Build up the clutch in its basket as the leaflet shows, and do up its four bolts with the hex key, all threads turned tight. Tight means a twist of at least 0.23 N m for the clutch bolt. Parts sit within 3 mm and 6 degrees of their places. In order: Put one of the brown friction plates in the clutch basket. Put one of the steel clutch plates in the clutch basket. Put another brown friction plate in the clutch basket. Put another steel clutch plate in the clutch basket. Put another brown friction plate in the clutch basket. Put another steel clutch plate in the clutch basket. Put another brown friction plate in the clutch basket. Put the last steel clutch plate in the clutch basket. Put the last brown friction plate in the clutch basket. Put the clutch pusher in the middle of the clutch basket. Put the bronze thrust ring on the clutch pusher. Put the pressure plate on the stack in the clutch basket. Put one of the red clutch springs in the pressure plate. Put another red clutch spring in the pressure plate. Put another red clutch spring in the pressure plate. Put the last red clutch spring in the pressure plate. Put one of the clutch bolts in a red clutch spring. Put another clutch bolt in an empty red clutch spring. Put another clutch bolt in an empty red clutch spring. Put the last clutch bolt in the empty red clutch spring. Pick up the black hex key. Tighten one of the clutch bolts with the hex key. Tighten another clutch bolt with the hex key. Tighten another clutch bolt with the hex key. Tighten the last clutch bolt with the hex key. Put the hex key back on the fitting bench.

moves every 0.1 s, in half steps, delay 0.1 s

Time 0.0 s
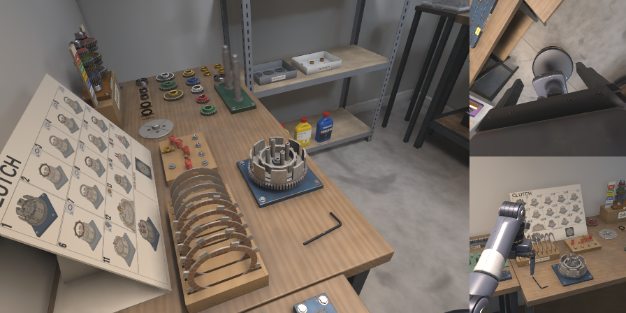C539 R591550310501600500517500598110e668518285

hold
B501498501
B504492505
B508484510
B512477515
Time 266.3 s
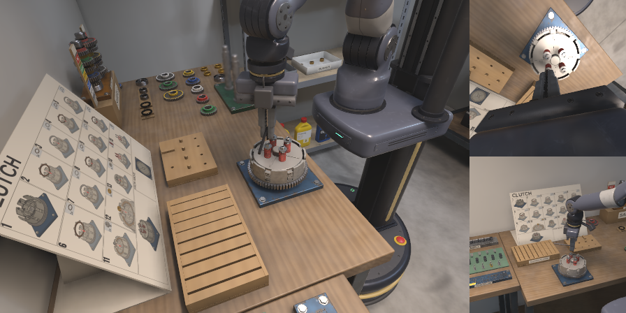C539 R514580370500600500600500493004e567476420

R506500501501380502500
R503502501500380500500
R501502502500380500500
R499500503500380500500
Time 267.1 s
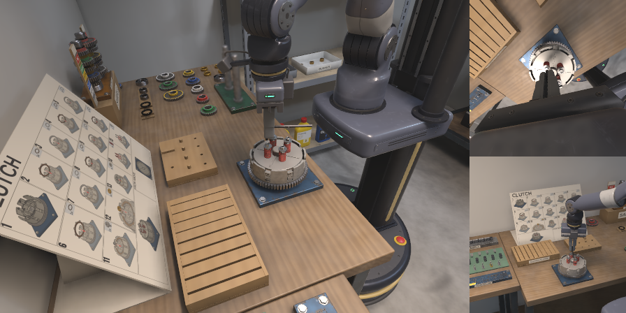C539 R515581370500600500484500599004e567476420

R501500502500380500500
R501500502500380500500
R499500503500380500500
R499502503500378500500
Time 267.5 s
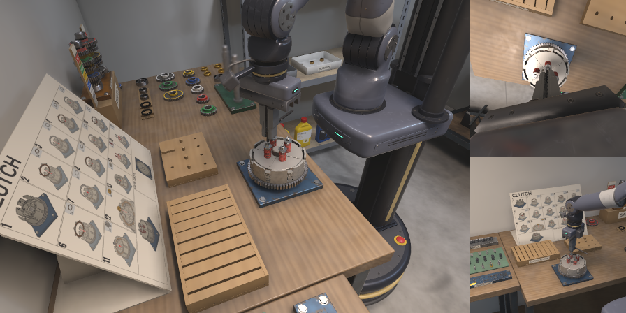C539 R515581370500600500413500549004e567476420

R498502501501380502500
R500502500499380503500
R501500502500378500500
R501500502500380500500
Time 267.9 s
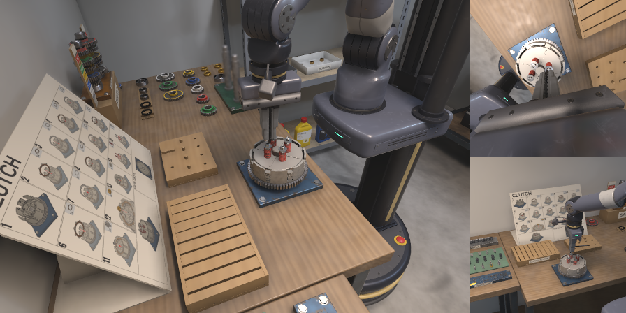C539 R515582370500600500408500462004e566477419

R501500502500380500500
R501502502501380502500
R499504503499380503500
R501506502498390501500
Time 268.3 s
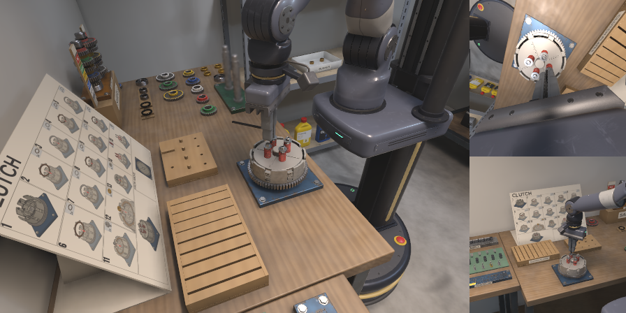C539 R515582370500600500472500404004e566477419

R501510502500430500500
R501512502500474500500
R499508503
hold
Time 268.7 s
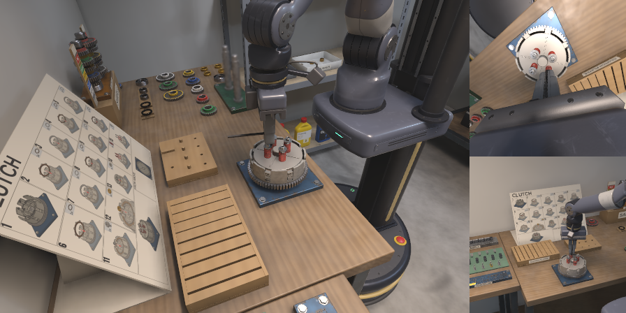C539 R515584370500600500503500400004e565477419

hold
R501504502500528500500
R501504502500554500500
R501504502500564500500
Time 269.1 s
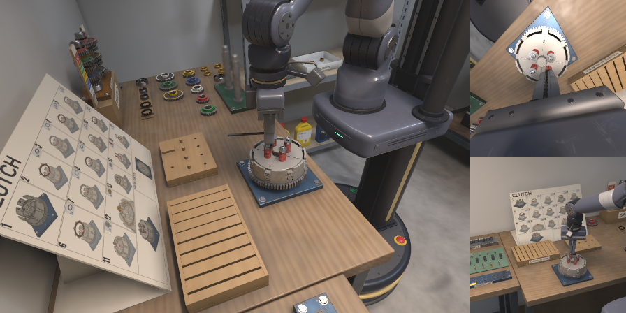C539 R515584369500600499484499401004e565477419

R501504502500566500500
R503504501502566499500
R502504499502566499500
R500504500499566498500
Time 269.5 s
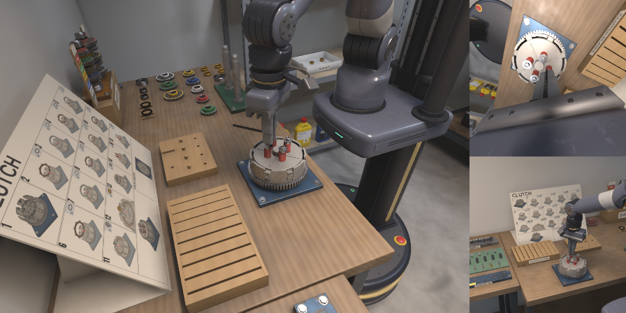C539 R515584369500600500441500420004e565477418

R500504500499566498500
R500504500500566500500
R500504500500566500500
R500504500500568500500
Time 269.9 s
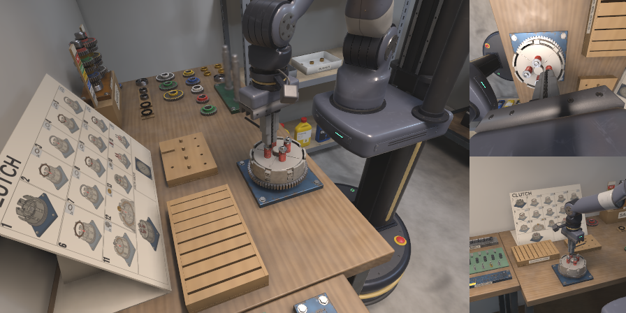C539 R515584369500600500410500456004e565477418

R500504500500566500500
R500504500499566498500
R500504500499566498500
R498504501500566500500
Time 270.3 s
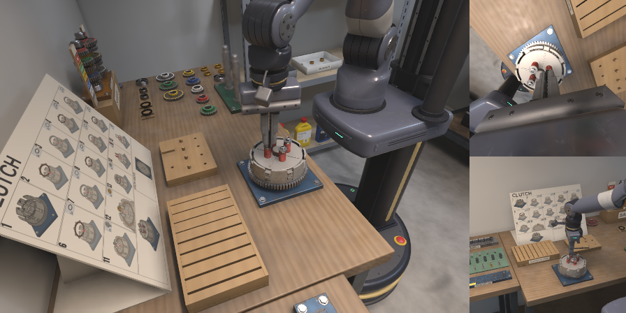C539 R515584369500600500400500503004e565477418

R498504501500562500500
R498504501499548498500
R499504503499534498500
R501504502500526500500
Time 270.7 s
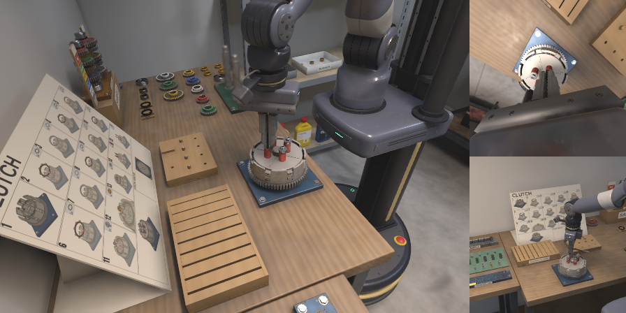C539 R515584368500600499407501538004e565478418

R501504502500522500500
R501504502500522500500
R499504503500526500500
R498504501502542499500
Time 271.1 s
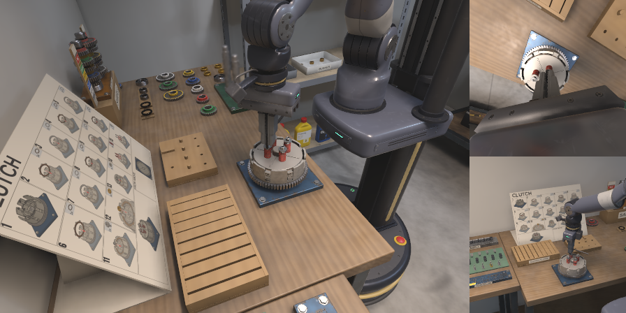C539 R515584368500600499415500553004e565477418

R498504501502558499500
R498504501500564500500
R499504503499566498500
R499504503499566498500
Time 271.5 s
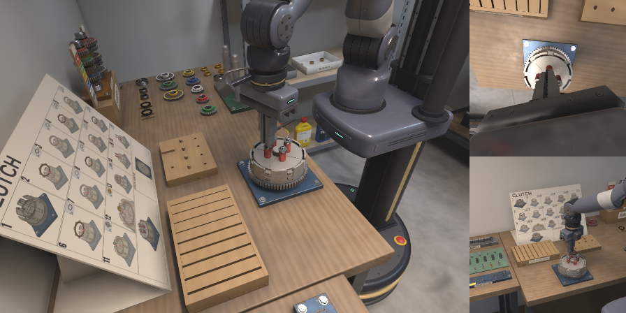C539 R514584368500600500446500584004e565478418

R498504504500566500500
R498504504500566500500
R498504504500566500500
R500504504500566500500
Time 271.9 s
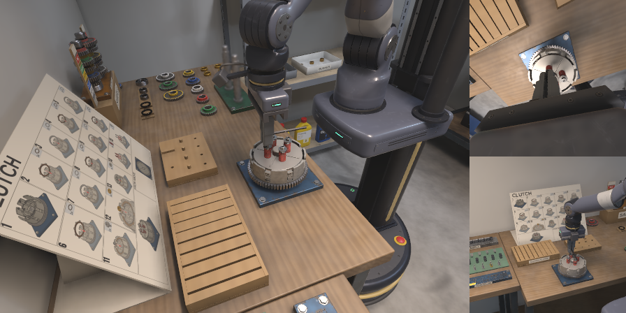C539 R514584369500600500491500600004e564478418

R500504504500566500500
R500504504499566498500
R500504504499568498500
R500504504500566500500
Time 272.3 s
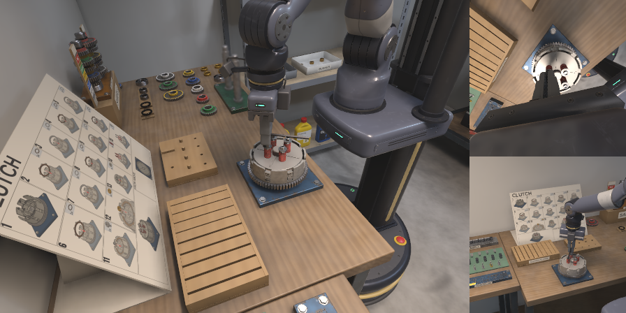C539 R514584369500600499538501592004e564478418

R500504504500566500500
R500504504499566498500
R500504504499566498500
R502504503502566499500
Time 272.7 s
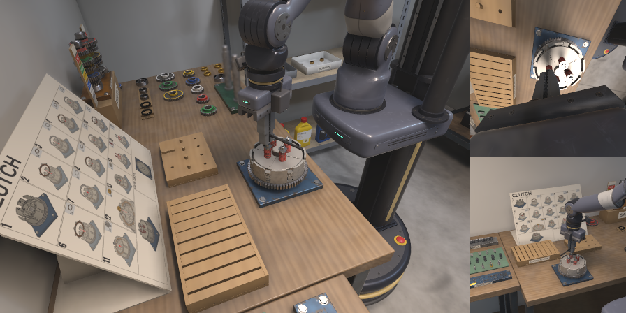C539 R513584369500600499576501564004e564478418

R502504503502566499500
R502504503499566498500
R503504505499566498500
R503504505500566500500
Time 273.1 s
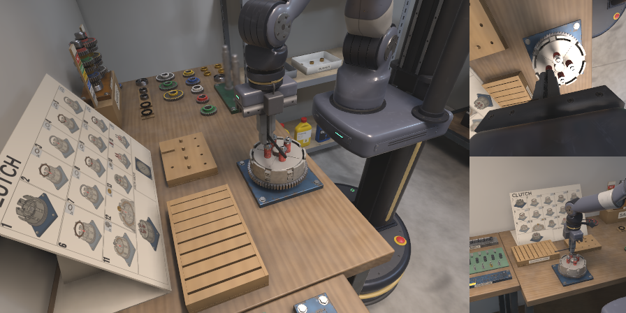C539 R514584370500600500598500522004e565477418

R503504505500568500500
R504504502500566500500
R504504502499566498500
R504504502499566498500
